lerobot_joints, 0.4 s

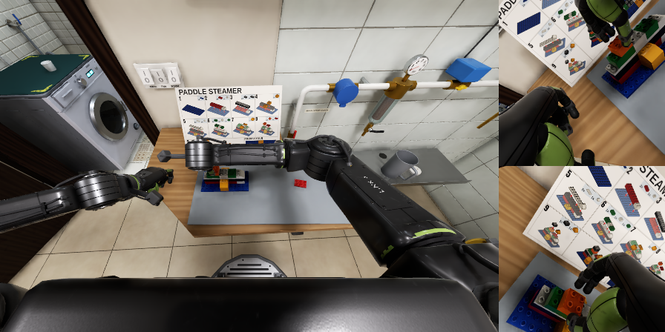R joints 71 -4 -89 89 34 -93 91, 451 133 112, 1 0 -100, 100 0 1, 34, tips 14 22 124, 23 71 125, 5 71 124, -11 43 56, -22 42 51. L joints 76 85 -103 138 33 -50 62, 359 283 102, 1 1 -100, -98 19 -1, 30, tips 16 -15 109, 16 -78 109, 6 -44 74, -10 -40 66, -21 -39 59. Torso joints 429. Base. Head 0 54. Camera 96 3 609, 59 0 -81, 0 -100 0
{"right_j1.pos": 71.0, "right_j2.pos": -3.8, "right_j3.pos": -89.2, "right_j4.pos": 89.3, "right_j5.pos": 33.5, "right_j6.pos": -93.0, "right_j7.pos": 91.2, "right_grip.pos": 36, "right_thumb_x.pos": 14.2, "right_thumb_y.pos": 21.8, "right_thumb_z.pos": 123.9, "right_index_x.pos": 22.8, "right_index_y.pos": 70.9, "right_index_z.pos": 124.9, "right_middle_x.pos": 5.4, "right_middle_y.pos": 71.2, "right_middle_z.pos": 123.8, "right_ring_x.pos": -10.5, "right_ring_y.pos": 43.1, "right_ring_z.pos": 55.5, "right_little_x.pos": -22.2, "right_little_y.pos": 41.5, "right_little_z.pos": 50.5, "left_j1.pos": 75.7, "left_j2.pos": 84.9, "left_j3.pos": -103.4, "left_j4.pos": 137.5, "left_j5.pos": 33.0, "left_j6.pos": -50.3, "left_j7.pos": 62.1, "left_grip.pos": 32, "left_thumb_x.pos": 16.0, "left_thumb_y.pos": -15.5, "left_thumb_z.pos": 108.8, "left_index_x.pos": 15.9, "left_index_y.pos": -77.8, "left_index_z.pos": 109.3, "left_middle_x.pos": 5.8, "left_middle_y.pos": -43.7, "left_middle_z.pos": 74.2, "left_ring_x.pos": -10.2, "left_ring_y.pos": -40.0, "left_ring_z.pos": 65.8, "left_little_x.pos": -21.2, "left_little_y.pos": -39.0, "left_little_z.pos": 59.3, "t1.pos": 429.3, "forward.pos": 0.0, "left.pos": 0.0, "turn_left.pos": 0.0, "pan.pos": 0.0, "tilt.pos": 53.9}

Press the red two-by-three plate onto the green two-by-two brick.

{"right_j1.pos": 73.7, "right_j2.pos": 8.2, "right_j3.pos": -87.0, "right_j4.pos": 101.5, "right_j5.pos": 36.8, "right_j6.pos": -94.4, "right_j7.pos": 89.8, "right_grip.pos": 37, "right_thumb_x.pos": 15.2, "right_thumb_y.pos": 21.4, "right_thumb_z.pos": 123.9, "right_index_x.pos": 23.8, "right_index_y.pos": 71.9, "right_index_z.pos": 124.9, "right_middle_x.pos": 6.4, "right_middle_y.pos": 71.3, "right_middle_z.pos": 125.0, "right_ring_x.pos": -10.5, "right_ring_y.pos": 40.4, "right_ring_z.pos": 63.3, "right_little_x.pos": -21.9, "right_little_y.pos": 39.6, "right_little_z.pos": 55.8, "left_j1.pos": 75.9, "left_j2.pos": 73.7, "left_j3.pos": -101.6, "left_j4.pos": 139.3, "left_j5.pos": 31.3, "left_j6.pos": -60.9, "left_j7.pos": 70.7, "left_grip.pos": 23, "left_thumb_x.pos": 16.4, "left_thumb_y.pos": -23.2, "left_thumb_z.pos": 105.9, "left_index_x.pos": 16.1, "left_index_y.pos": -73.0, "left_index_z.pos": 106.8, "left_middle_x.pos": 5.8, "left_middle_y.pos": -43.7, "left_middle_z.pos": 72.1, "left_ring_x.pos": -10.2, "left_ring_y.pos": -40.0, "left_ring_z.pos": 63.8, "left_little_x.pos": -21.2, "left_little_y.pos": -39.0, "left_little_z.pos": 58.3, "t1.pos": 428.5, "forward.pos": 0.0, "left.pos": 0.0, "turn_left.pos": 0.0, "pan.pos": 0.0, "tilt.pos": 53.9}
